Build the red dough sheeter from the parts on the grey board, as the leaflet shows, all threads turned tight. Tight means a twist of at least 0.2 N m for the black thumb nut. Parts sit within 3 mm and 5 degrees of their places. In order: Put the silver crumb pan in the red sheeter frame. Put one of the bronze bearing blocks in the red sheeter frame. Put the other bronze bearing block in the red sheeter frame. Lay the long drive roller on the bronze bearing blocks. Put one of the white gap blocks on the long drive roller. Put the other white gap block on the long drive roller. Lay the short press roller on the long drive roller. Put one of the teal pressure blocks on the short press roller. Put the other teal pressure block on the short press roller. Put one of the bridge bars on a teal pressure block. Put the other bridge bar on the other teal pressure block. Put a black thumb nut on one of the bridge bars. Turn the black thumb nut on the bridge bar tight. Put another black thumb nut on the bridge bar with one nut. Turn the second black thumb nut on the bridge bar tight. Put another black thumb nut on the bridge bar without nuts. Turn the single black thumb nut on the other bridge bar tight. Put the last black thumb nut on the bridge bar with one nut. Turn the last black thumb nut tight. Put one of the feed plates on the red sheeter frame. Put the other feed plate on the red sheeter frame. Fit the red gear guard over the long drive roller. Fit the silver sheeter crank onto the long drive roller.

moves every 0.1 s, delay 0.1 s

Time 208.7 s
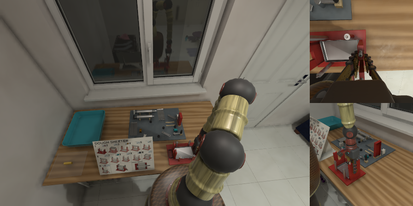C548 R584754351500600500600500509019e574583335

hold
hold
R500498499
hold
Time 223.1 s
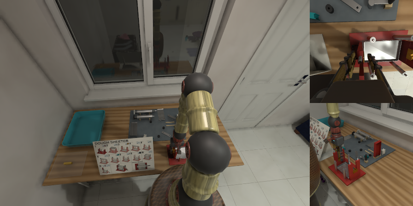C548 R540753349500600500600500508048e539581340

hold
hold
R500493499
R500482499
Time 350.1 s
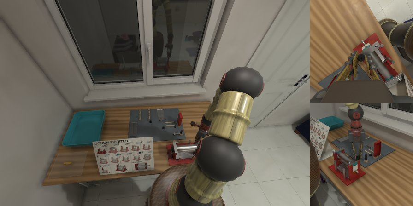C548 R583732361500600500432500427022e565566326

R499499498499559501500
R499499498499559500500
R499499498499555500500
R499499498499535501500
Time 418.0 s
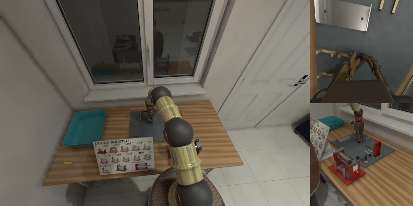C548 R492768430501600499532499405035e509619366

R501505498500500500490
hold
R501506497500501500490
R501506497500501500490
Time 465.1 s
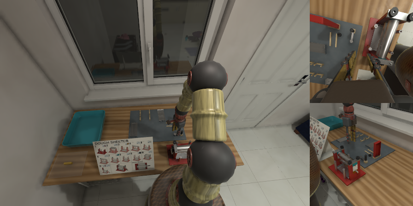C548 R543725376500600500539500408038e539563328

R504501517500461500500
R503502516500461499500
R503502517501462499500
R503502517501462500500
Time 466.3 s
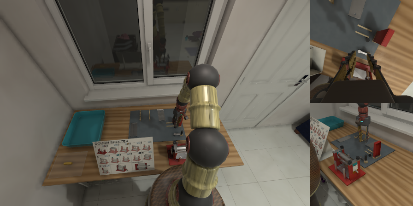C548 R548730400499600500584501554038e543573341

R503502517500461500500
R503503517500461500500
R503504518501462500500
R503513516501464500500
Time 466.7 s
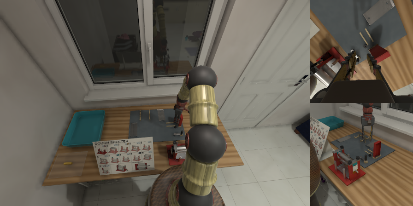C548 R550732408499600500541501591038e543577346

R503524514501468500500
R502538510501475500500
R501549506501484500500
R500547501501492500500
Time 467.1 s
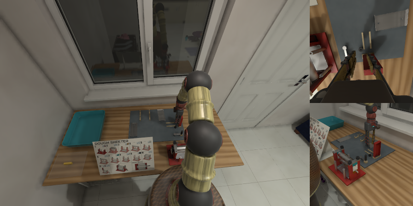C548 R551745414499600499499501600038e545588353

R500535499501497499500
R500520498
R499511498
R499504498
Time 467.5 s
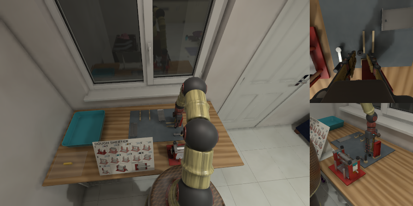C548 R551759414500600499494501600038e545600359

hold
hold
R500498499
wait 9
R500505496
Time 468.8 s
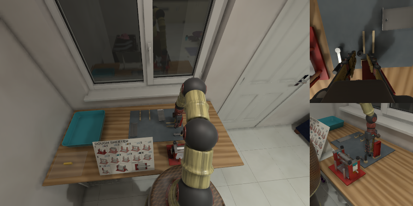C548 R551760414500600500494500600038e545601360

R500513494
R500516494
R500512497
R500507499
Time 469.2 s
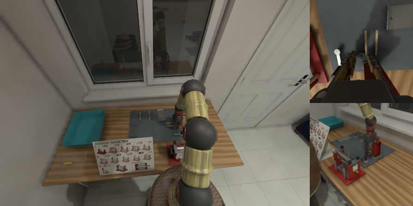C548 R551765413500600499494501600038e545605361

R499503499
R499500498
hold
R500498499
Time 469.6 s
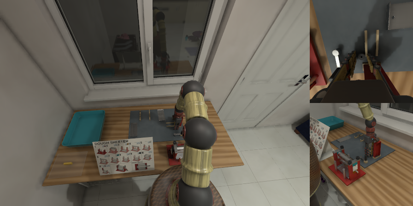C548 R551767413500600500494500600038e545607362

hold
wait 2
R500498498500500500462
hold
hold
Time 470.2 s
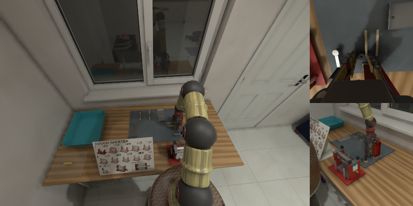C548 R551767413500600500494500600038e545607362

R499498499
hold
hold
hold
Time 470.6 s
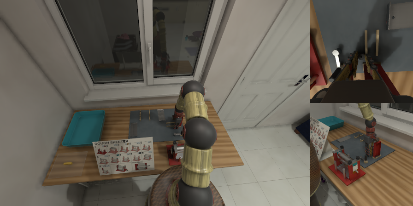C548 R551767413500600500494500600024e545607362

hold
hold
hold
R500491499
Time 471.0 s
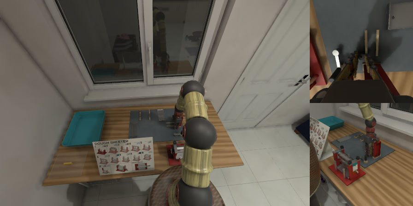C548 R551767413500600500494500600023e545607362

R500479498501499500500
R499463494501497500500
R498449486500495500500
R496445476499491500500
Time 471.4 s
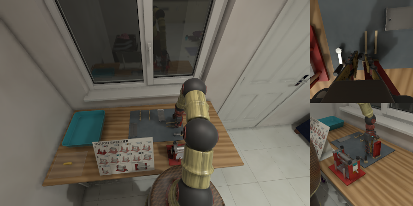C548 R551760411500600501492499600023e545599358

R495449464499485500500
R494455455499481500500
R493459451499480500500
R492462448498479500500
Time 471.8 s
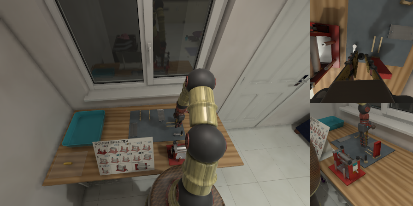C548 R549738399500600502473498596023e543579345

R491466445498477500500
R491471443498476500500
R491477440499475500500
R491484438499474500500e494477465
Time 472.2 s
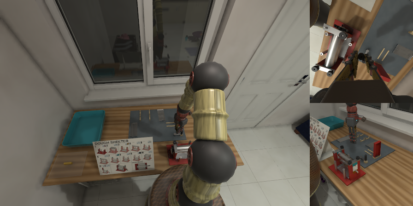C548 R545722373500600501439499580023e540559322

R491489436499474500500e495481468
R492493442499476500500e495486472
R493498450499480500500
R495505464498485500500
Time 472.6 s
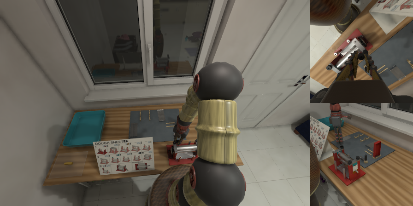C548 R542720351500600501417499556023e539554312

R497514480499492500500
R499517492499497500500
R500512498
R501505499
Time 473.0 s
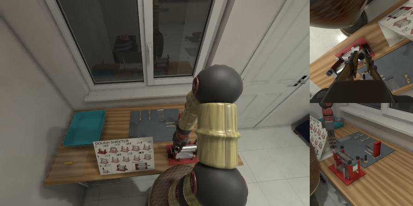C548 R540725342500600500410500543023e538556312

hold
hold
hold
hold
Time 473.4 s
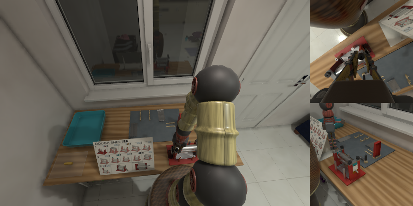C548 R540727341500600500410500543023e538557313

hold
hold
R500499500
hold
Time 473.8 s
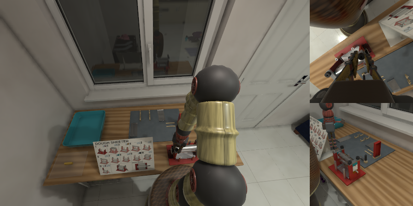C548 R540727341500600499410500543023e538557313

hold
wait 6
R500500499
R500502498
R500504498500499500500
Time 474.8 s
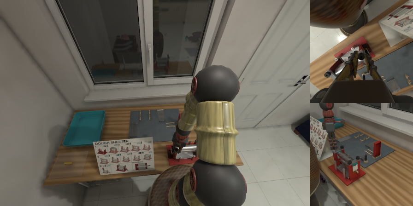C548 R540727341500600499410500543023e538557314

R500505499
R500505499
R500504498
R500504498
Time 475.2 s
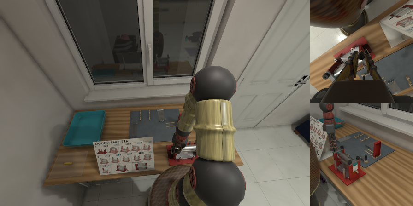C548 R540730341500600499409500542023e538559316

R501504499
R500499499
hold
hold
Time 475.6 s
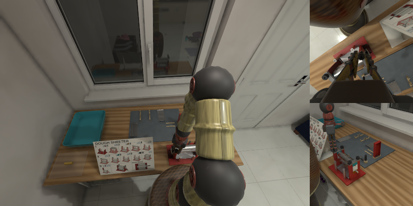C548 R540730341500600499409500542023e539560317

hold
hold
hold
R500498499500524500500
R500498499500548500500
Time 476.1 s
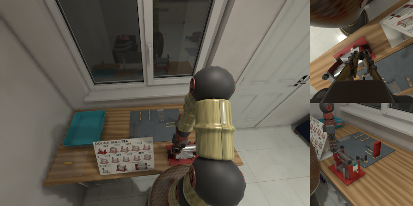C548 R540730341500600499416500554023e538560317

R500498499500557500500
R501498499500557500500
R501498499500557500500e499500499
R501498499500558499500
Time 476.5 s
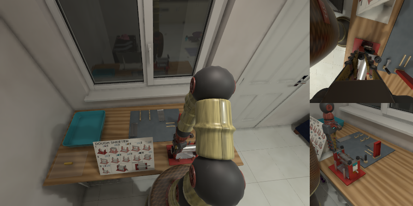C548 R540730341500600500485500599023e539560317

R501498499500558499500
R501498499500558500500
R501498498500557500500
R501498498500557500500
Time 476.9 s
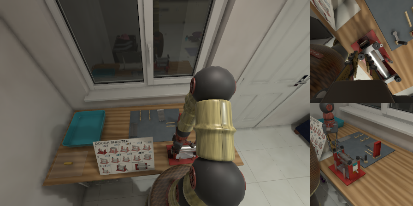C548 R540730341500600500565500576023e539560316

R501498498500557500500
R501498498500558500500
R500498498500558500500
R500498498500558500500
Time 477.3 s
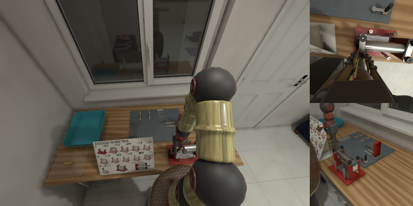C548 R541730341500600500599500511023e539560315

R500498497500557500500
R500498497500557500500
R500498498500558500500
R500498498500558500500
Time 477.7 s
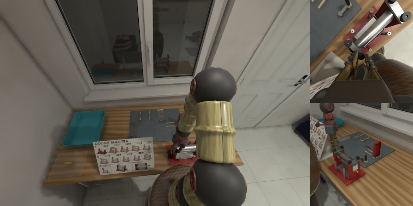C548 R540730341500600500574500432023e539560315

R499498498500557500500
R499498498500557500500
R499498498500558500500
R499498498500558500500
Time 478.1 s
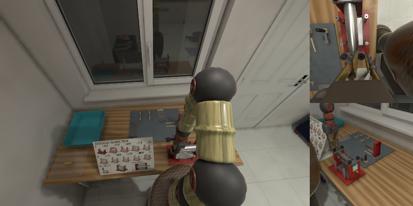C548 R540730341500600500497500400023e538560315

R499498498500557500500
R499498499500557500500
R499498499500558500500
R499498499500554500500
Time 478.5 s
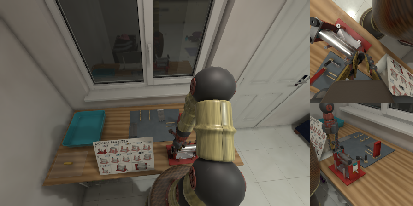C548 R540730341500600500422500437023e539560316

R499498499500533500500
R500498499500512500500
hold
hold
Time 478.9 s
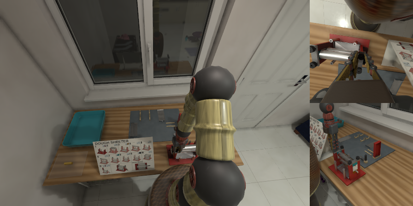C548 R540730341500600500404500473023e539560317

R500498499500500500510
R500498499500500500508
hold
hold
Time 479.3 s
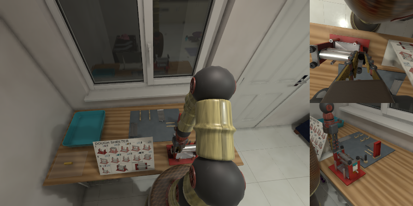C548 R540730341500600500404500473025e539560317

hold
hold
R500499499500496500500
R500499499500476500500
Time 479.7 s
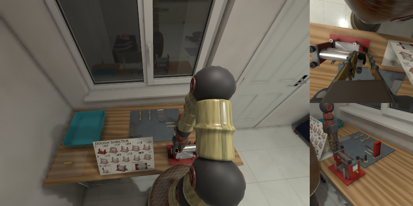C548 R540730341500600500404500472031e539560317

R500499499500454500500
R500499499500443500500
R500499499500441500500
R500499499500441500500
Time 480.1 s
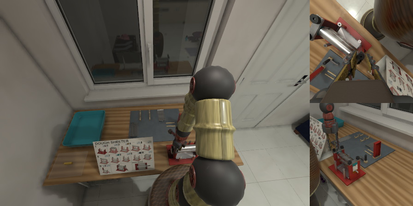C548 R540730341500600499451500413031e538560317

R500500499500442500500
R501500499500442500500
R501499499500441500500
R500499499500441500500
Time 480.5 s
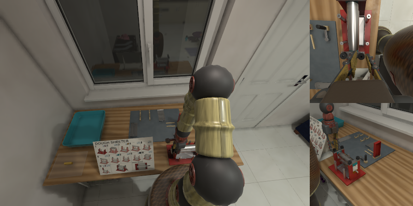C548 R540730341500600500525500403031e539560318

R500500498499442500500
R500500498499442500500
R500499499500442500500
R500499500500441500500
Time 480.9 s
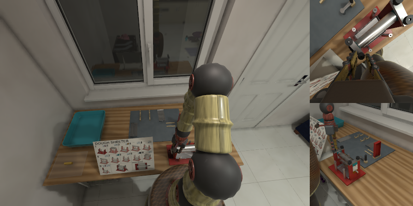C548 R540731341501600499590499457031e539560320

R501499499500441500500
R501499499500442500500
R500500499500442500500
R500500499499441500500
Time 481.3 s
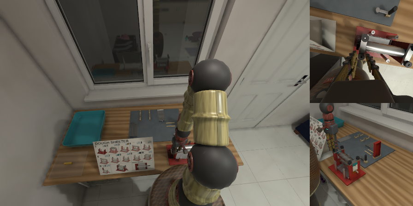C548 R540731341501600500591499541031e539559325

R500499499499441500500
R500499499500442500500
R500499498500443501500e500501500
R500499499500443500500
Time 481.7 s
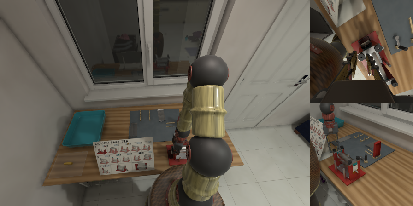C548 R540731340501600499528501596031e539559329

R500499499500434500500
R500499499500431500500
R500500499500442500500e500501505
R500499500500466500500e499501504
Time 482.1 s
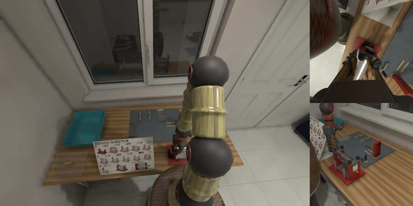C548 R540731341501600500443501582031e539559329

Re499501503
R500499499500499500500e499501502
R500499498e500501501
Re498502489
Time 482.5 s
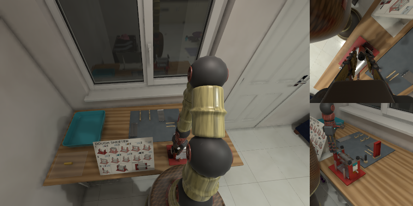C548 R540732341501600499428501569031e539560330

Re498502490
Re498502490
Re498503490
Re498502490
Re498502490
R500499498
Re498502490
Re498502490
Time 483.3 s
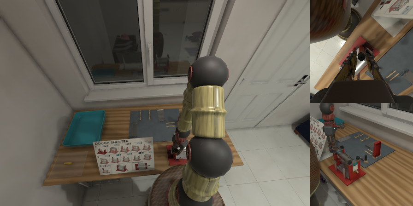C548 R540732341500600499428501570031e539559330

Re498502490
Re498502490
hold
hold
R500499499500500500469
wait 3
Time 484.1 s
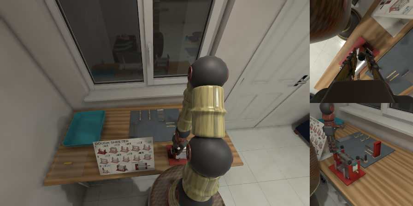C548 R540732341500600499428501570031e539560330

hold
hold
hold
hold
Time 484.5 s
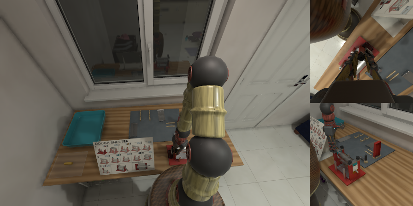C548 R540732341500600499428501570023e540560330

hold
hold
R500498498500513500500
R500498498500536500500
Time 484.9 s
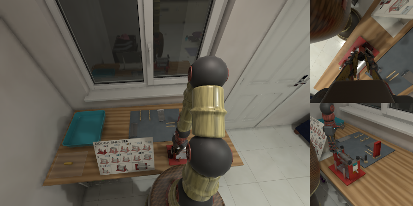C548 R540732341500600499428501570023e540560330

R500498498500552500500
R500498498501557500500
R500498498501558500500
R500498498500558500500
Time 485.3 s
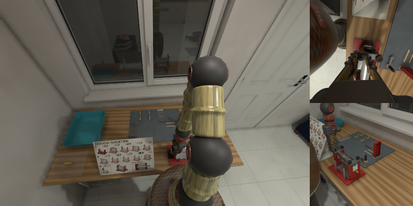C548 R540732341500600499487501599023e539560330

R500498497500558500500
R500498497500558500500
R500498497500558500500
R500498497500558499500
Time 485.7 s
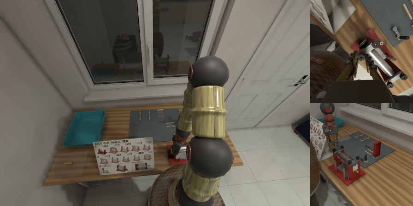C548 R540732341500600499567501574023e540560330

R499498497500558499500
R499498497500558500500e498499505
R499498497501558500500
R499498497501558499500e498500503
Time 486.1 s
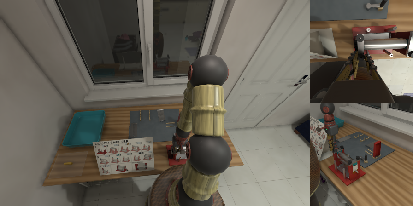C548 R540732341500600499600500497023e539559330

R499498498500557499500e499501505
R499498498500557500500e499500505
R499498498500558500500e499500504
R499498498500558500500e499500503
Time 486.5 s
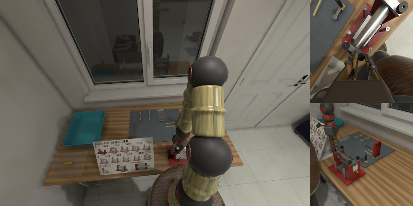C548 R540732341500600500562499422023e539560330

R499498498500557500500e499500503
R499498498500557500500e499500503
R499498498500557500500e499500503
R500498498500557500500e499500504
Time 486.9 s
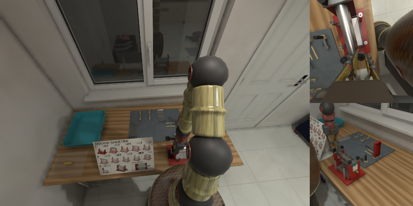C548 R540732341500600499481499402023e539560330

R500498498500545500500e499500504
R500498498500522500500e496508455
Re496508455
Re496508455
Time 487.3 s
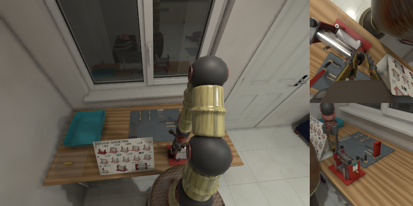C548 R540732341500600499428500431023e540560330

Re495508455
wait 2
R500498498500523500500
R500498498500544500500
R500498498500551499500
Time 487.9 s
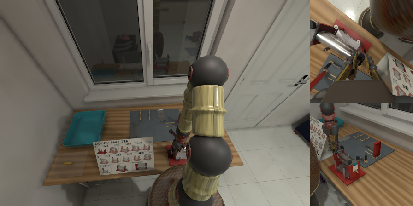C548 R540732341500600499414499449023e540560330

R500498498500550499500
R500498498500550500500
R500498498500550499500
R500498498500550499500
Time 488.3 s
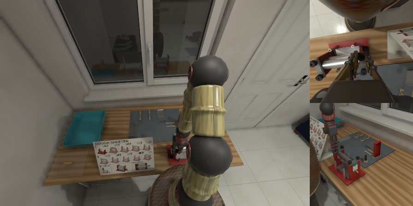C548 R540732340500600499402500521023e540560330

R500498498500550500500
R500498498500550500500
R500498498500550499500
R500498498500550500500
